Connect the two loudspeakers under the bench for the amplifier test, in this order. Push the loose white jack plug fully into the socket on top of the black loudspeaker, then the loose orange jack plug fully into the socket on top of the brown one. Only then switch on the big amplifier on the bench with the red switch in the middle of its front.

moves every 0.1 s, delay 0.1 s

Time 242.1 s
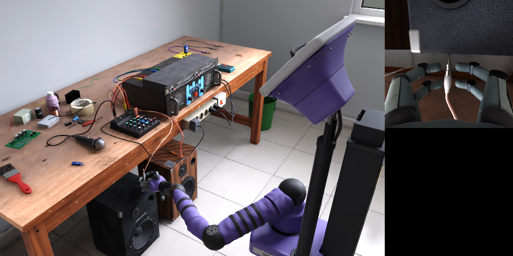C531 R429792618427516566433503425024t518480631i518519630m482520630r482481630e515778504

R500497502503500511500e507522504
R500497502502500510500
R500497501502501507500e505514503
R500499501501501504500
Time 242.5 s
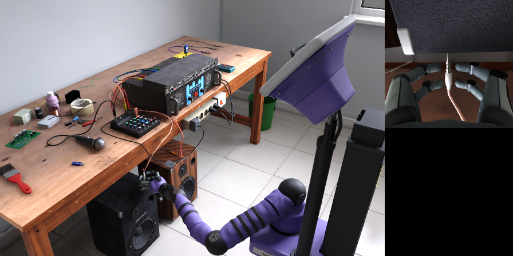C531 R429790619426503567433496426024t518480631i518519630m482520630r482481630e518786505

R500499500e500500500
R500499500500500501500e499497499
Re499498500
R500500500
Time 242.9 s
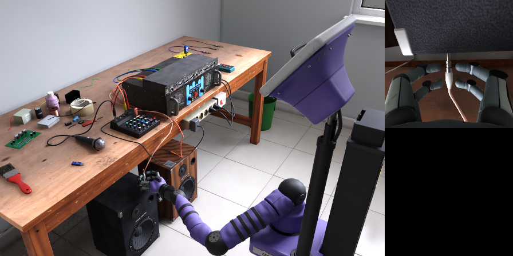C531 R429790619426502567433495426024t518480631i518519630m482520630r482481630e518786505

hold
hold
Rt500503499i500498500m500498500r500502500
Rt500505499i500495500m500495500r500505500
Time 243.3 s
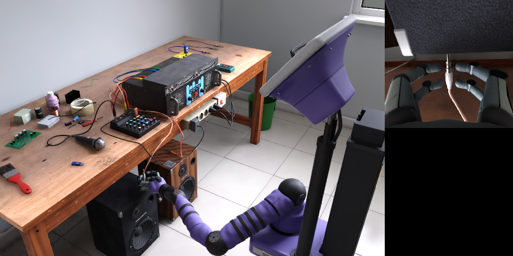C531 R429790619426502567433495426023t518480631i518519630m482520630r482481630e518786505

hold
Rt500504500i500495500m500495500r500505500
Ri500495500m500495500r500505500
Rt500503500i500495500m500495500r500505500
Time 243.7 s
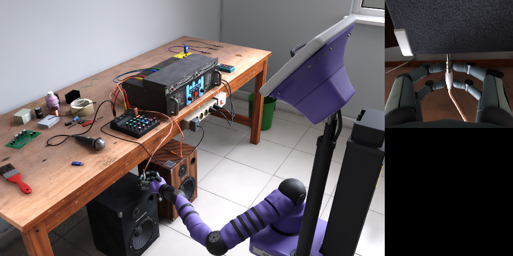C531 R429790619426502567433495426012t518486630i518513630m482514630r482487630e518786505

Rt500503500i500495500m500495500r500505500
Rt500504500i500501500m500501500r500499500
Rt500499500i500499499m500499499r500501499
Rt500508494i500484490m500484490r500516490
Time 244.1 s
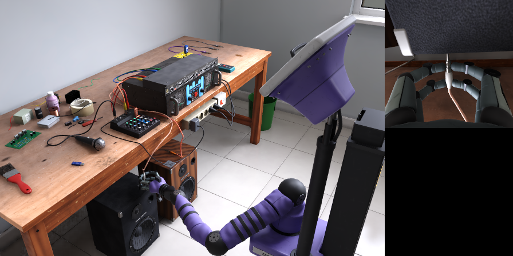C531 R429790619426502567433495426008t518488631i518512631m482513631r482487631e518786505

Rt500517487i500471478m500471477r500529478
Rt500523481i500466468m500466468r500534468
Ri500468470m500467470
Rt500518487i500471476m500471477r500530475
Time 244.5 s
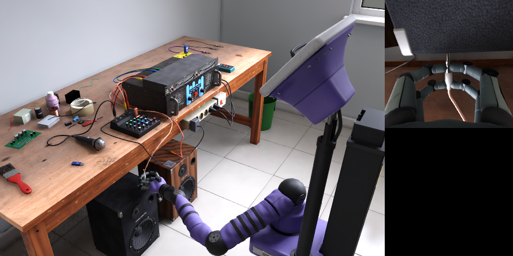C531 R429790619426502567433495426003t518490628i518509629m482509628r482490629e518786505

Rt500515490i500475481m500475483r500526481
Rt500514491i500475482m500476484r500525482
hold
Rr500526480
